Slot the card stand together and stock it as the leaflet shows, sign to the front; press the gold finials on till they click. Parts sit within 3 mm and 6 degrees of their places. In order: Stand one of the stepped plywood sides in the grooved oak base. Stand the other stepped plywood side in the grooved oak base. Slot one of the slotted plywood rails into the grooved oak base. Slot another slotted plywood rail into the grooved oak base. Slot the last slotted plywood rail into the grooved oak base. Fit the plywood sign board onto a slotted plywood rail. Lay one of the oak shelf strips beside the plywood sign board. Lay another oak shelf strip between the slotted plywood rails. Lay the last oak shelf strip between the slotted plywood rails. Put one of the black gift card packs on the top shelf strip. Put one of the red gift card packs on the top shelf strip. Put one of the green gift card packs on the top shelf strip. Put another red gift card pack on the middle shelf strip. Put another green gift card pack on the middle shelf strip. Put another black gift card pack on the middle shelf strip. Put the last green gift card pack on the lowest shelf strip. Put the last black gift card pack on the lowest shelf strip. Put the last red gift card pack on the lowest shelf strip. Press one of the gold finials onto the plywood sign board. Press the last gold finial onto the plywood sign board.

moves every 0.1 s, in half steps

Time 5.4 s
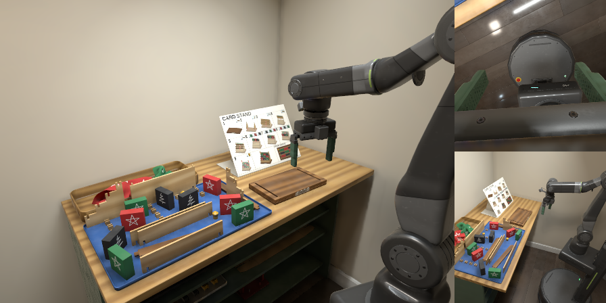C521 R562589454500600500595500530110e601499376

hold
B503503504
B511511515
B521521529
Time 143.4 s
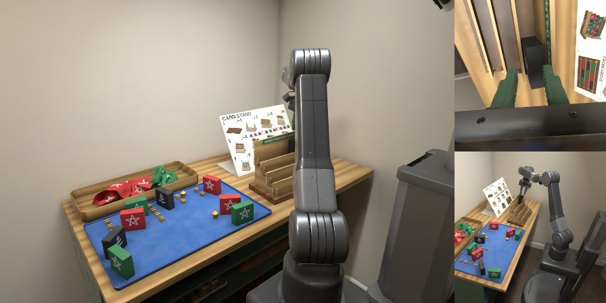C521 R571593548492599513450485585031e553518452

R412486420495516497500
R407514416494518498500
R407530416494518498500
R410538419494516498500
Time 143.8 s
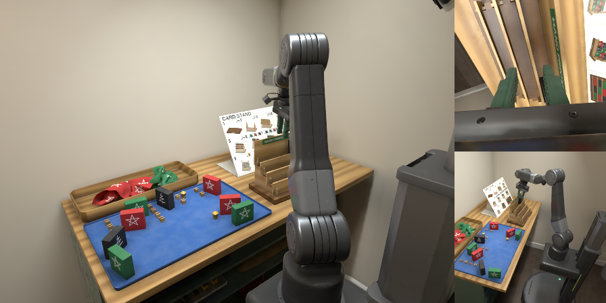C521 R552594531495599510461489591031e545510437

R410544419494516498500
R412548420494516498500
R413550421496516499500
R412550423496516499500
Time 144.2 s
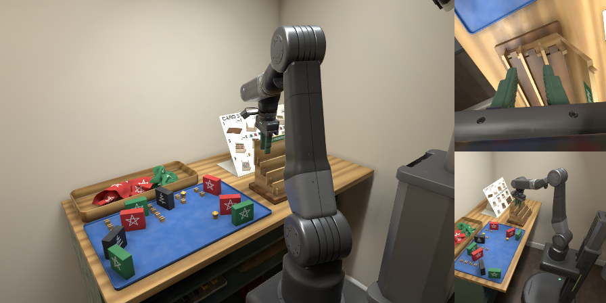C521 R533605514498600507472493596031e539506427

R413550421494516498500
R413552421494516498500
R412554423496516499500
R417554426494514501500
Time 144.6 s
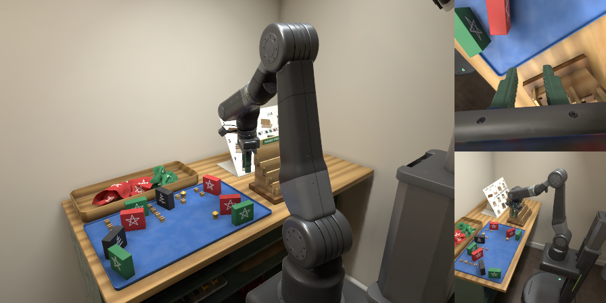C521 R513617497500600503484497599031e533505422

R427550433494514501500
R443544448497512501500
R462532467497506501500
R481518482
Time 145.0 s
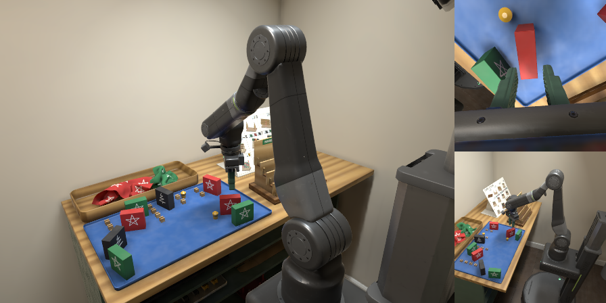C521 R501626486501600501492500600031e527506422

R493508493499502502500
hold
hold
hold
R501498498
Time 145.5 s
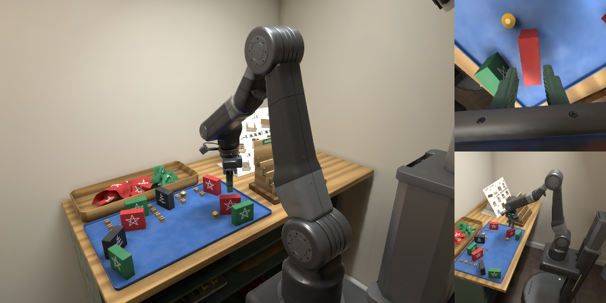C521 R500627485500600500493500600031e526507422

hold
R503498499
hold
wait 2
R501514498500500500513
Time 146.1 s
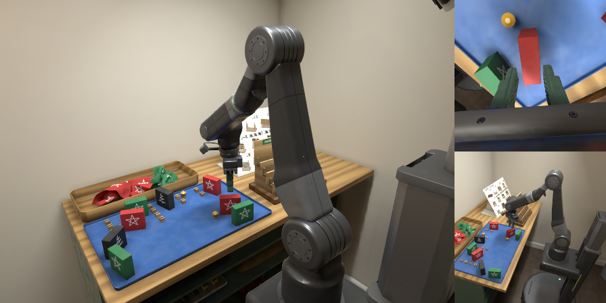C521 R500627486500600500493500600031e526506422

R501530498
R500538500
R500540500
R501536498
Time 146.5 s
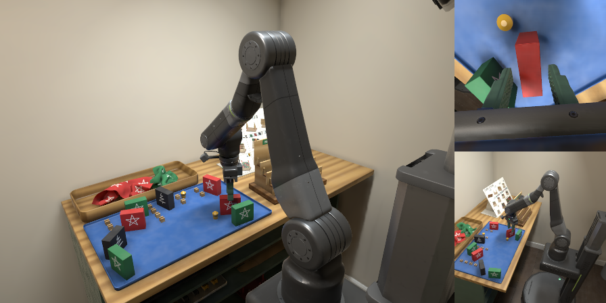C521 R500636486500600500493500600044e523509427

R501526498
R501512498
hold
hold
R501498498500498500460
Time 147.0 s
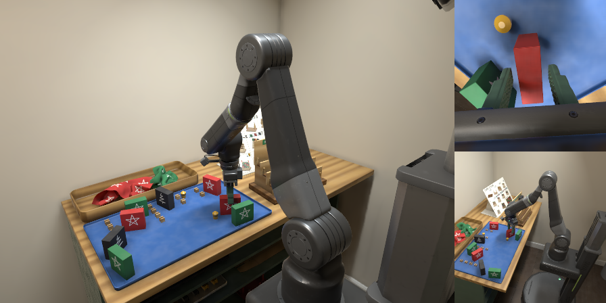C521 R500639486500600500493500600044e521510429

R501500498500498500460
R501500498500500500460
R501498498500500500460
R501498498500500500490
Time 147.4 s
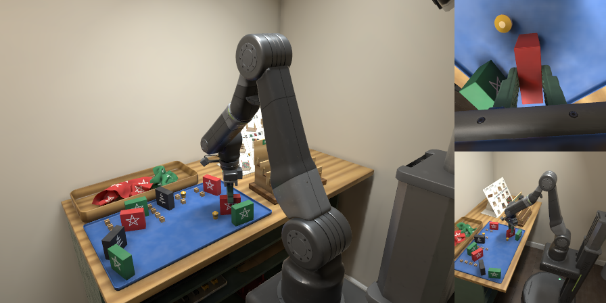C521 R500639486500600500492500600027e521510429

R501498498502500501490
R501496498500500500490
R500478500500500500500
R502456501
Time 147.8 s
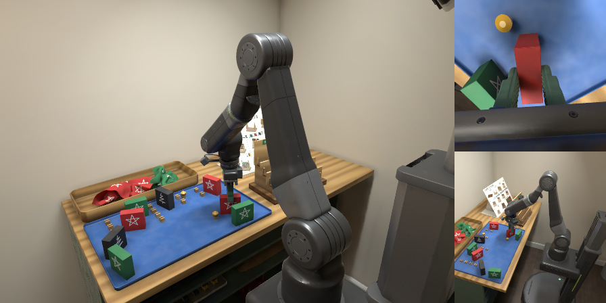C521 R500637486500600500492500600026e522510428

R513424506502498501500
R525398517503496499500
R544392534503490499500
R563402549503486499500
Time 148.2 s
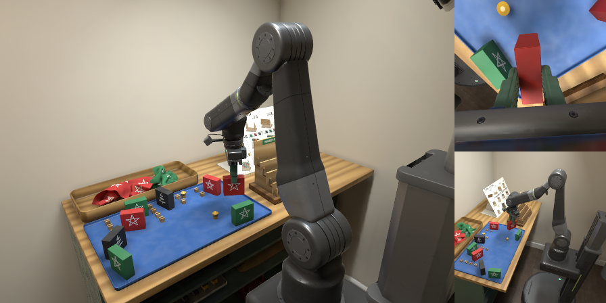C521 R505618490500600502488498599026e531505419

R581420563504482501500
R589434571507480500500
R595450577509478501500
R600460581509478501500
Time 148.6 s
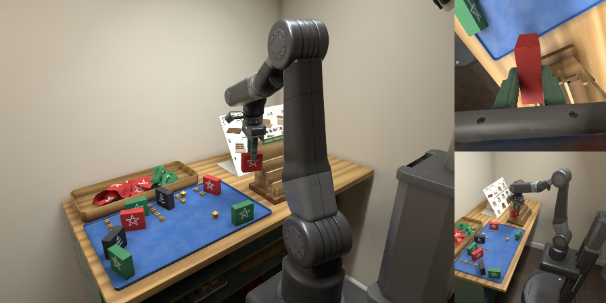C521 R524603505498600506474494596026e538504419

R602468582506478502500
R601474583506478502500
R598482587509478501500
R595488589509478501500
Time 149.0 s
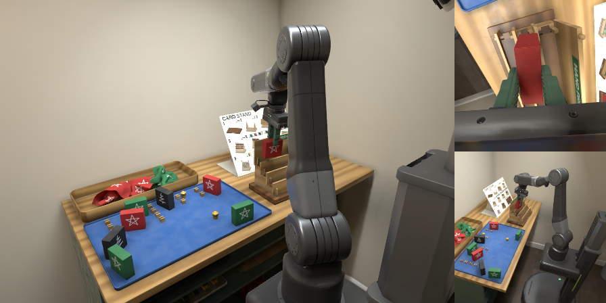C521 R545597523495599510458489590026e544507430

R583500589508478503500
R565514584506482502500
R537524560504490501500
R510524535503496499500
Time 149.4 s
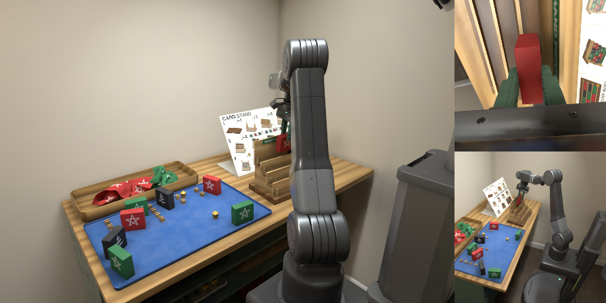C521 R560599541492599512447485584026e549514446

R497514512
R496502502
R499498497
hold
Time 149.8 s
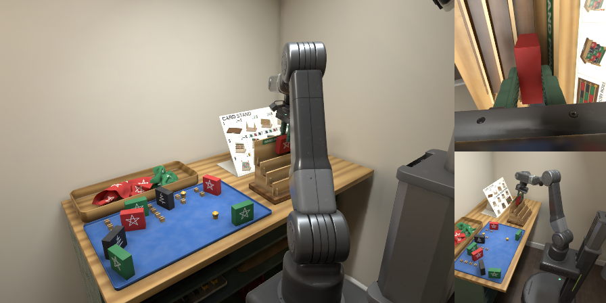C521 R559601543492599513447485583026e549515448

hold
hold
R498498496
hold
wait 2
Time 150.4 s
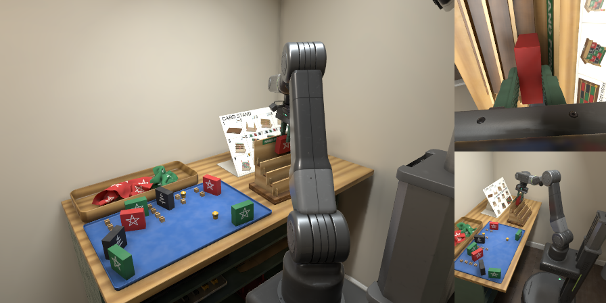C521 R559602543492599513447485583026e549515448

R499504497
R499512497
R499520497
R499524497
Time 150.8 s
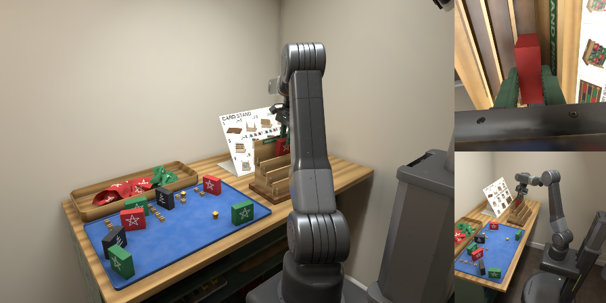C521 R559605543492599513447485583026e549516448

R499524497
R499520497
R499510497502498501500
hold
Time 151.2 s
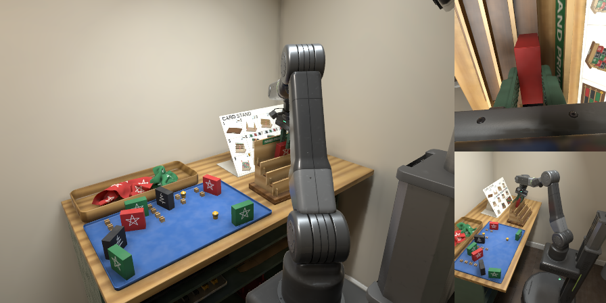C521 R559609543491599513446484583026e549517450

hold
hold
hold
R499498497500500500510
R499498497500500500505
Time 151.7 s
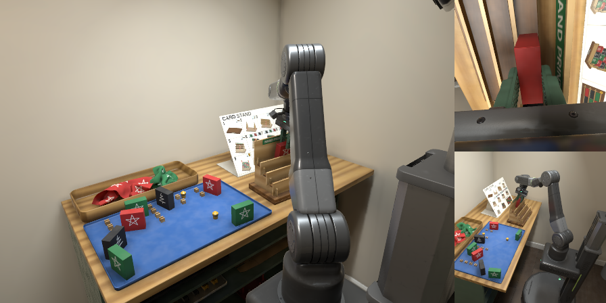C521 R559609543491599513446484583026e549517450

hold
hold
hold
hold
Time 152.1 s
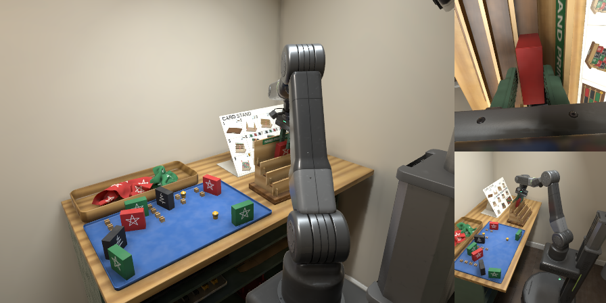C521 R559609543491599513446484583031e549517450

R501490496
R502474494
R496462485
R482462469498500499500
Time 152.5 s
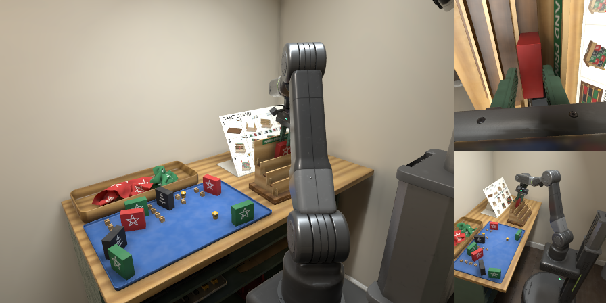C521 R559604541491599513446484583031e549515447

R464476442497502498500
R444498417495502497500
R432514400495502497500
R428524395495502497500
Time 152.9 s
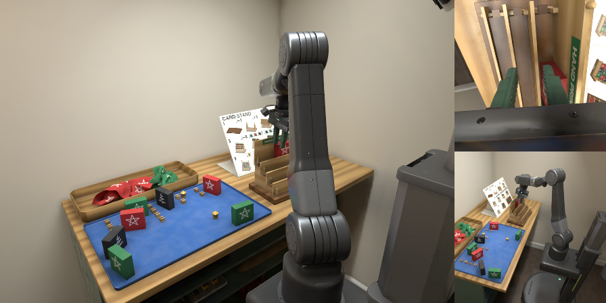C521 R548603526494599511447488584031e544509434

R429528393495500497500
R428532395493500496500
R428534395492502497500
R428534395494502498500
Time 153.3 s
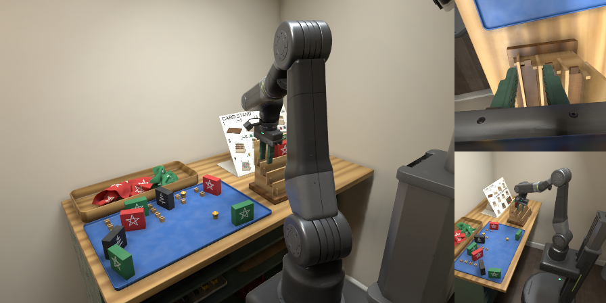C521 R533610503497600506448493585031e540504420

R430536396494502498500
R429540398492500497500
R434544404494500498500
R440546413494502498500
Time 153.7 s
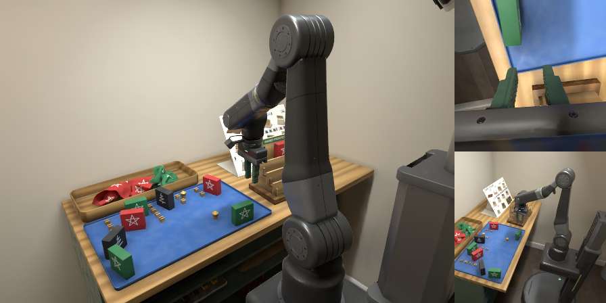C521 R518619481499600502448497585031e538502411

R453542433
R470536458
R486524481498500499500
R496512492
